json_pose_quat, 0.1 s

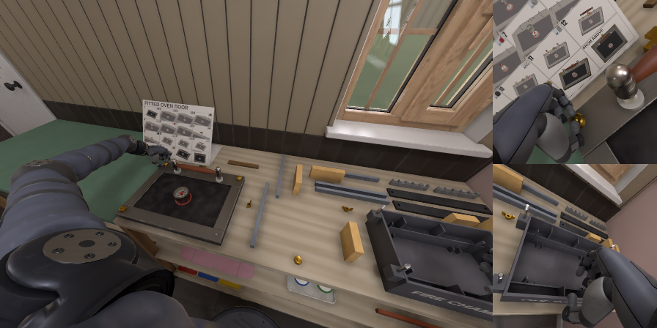R 437 -365 181, 0 1 -100, 99 -16 0, 18, tips 17 24 106, 17 70 107, 7 44 74, -10 40 66, -21 39 60. L 480 701 34, 2 1 -100, -100 -8 -2, 1, tips 18 -36 103, 19 -59 104, 6 -43 72, -10 -40 64, -22 -39 58. Base. Head 28 42. Camera 119 33 598, 66 35 -67, 47 -88 0
{"right": {"position": [0.437, -0.365, 0.181], "rotation": [0.002, -0.761, -0.649, -0.003], "gripper": 0.018, "thumb": [0.017, 0.024, 0.106], "index": [0.017, 0.070, 0.107], "middle": [0.007, 0.044, 0.074], "ring": [-0.010, 0.040, 0.066], "little": [-0.021, 0.039, 0.060]}, "left": {"position": [0.480, 0.701, 0.034], "rotation": [0.009, -0.735, 0.678, -0.004], "gripper": 0.001, "thumb": [0.018, -0.036, 0.103], "index": [0.019, -0.059, 0.104], "middle": [0.006, -0.043, 0.072], "ring": [-0.010, -0.040, 0.064], "little": [-0.022, -0.039, 0.058]}, "base": [0.000, 0.000, 0.000], "head": [0.488, 0.735]}

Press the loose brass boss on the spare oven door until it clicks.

{"right": {"position": [0.440, -0.361, 0.182], "rotation": [0.001, -0.761, -0.649, 0.000], "thumb": [0.016, 0.024, 0.107], "index": [0.017, 0.069, 0.107], "middle": [0.007, 0.043, 0.074]}, "left": {"position": [0.483, 0.704, 0.030], "rotation": [0.004, -0.734, 0.679, -0.002], "gripper": 0.000, "thumb": [0.020, -0.049, 0.099], "index": [0.021, -0.048, 0.100], "middle": [0.006, -0.043, 0.069], "ring": [-0.010, -0.040, 0.061], "little": [-0.021, -0.039, 0.057]}, "head": [0.486, 0.735]}
